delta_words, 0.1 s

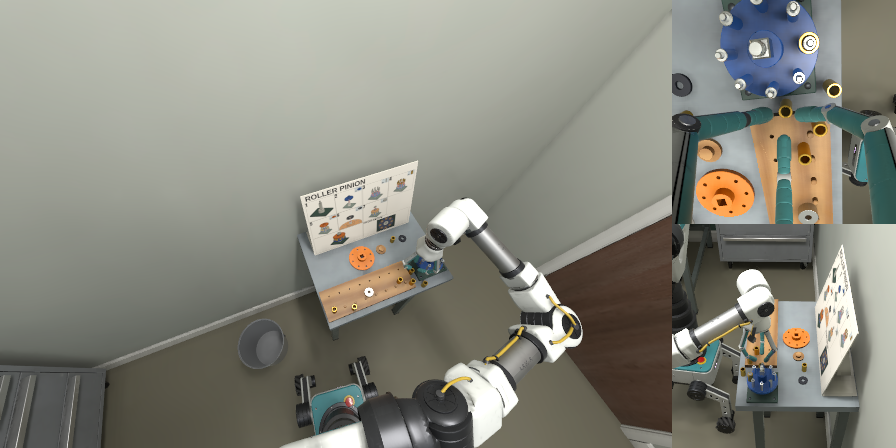R 279 851 338, -1 100 4, -27 4 -96, 26, tips 0 -19 200, 16 10 200, -17 10 200. Base. Camera 1724, 0 86 52, 100 0 0

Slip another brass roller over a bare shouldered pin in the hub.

R left 1 down 17 tipnear 2 ccw 6 close 1t500499500i499500500m500500500 B500500500
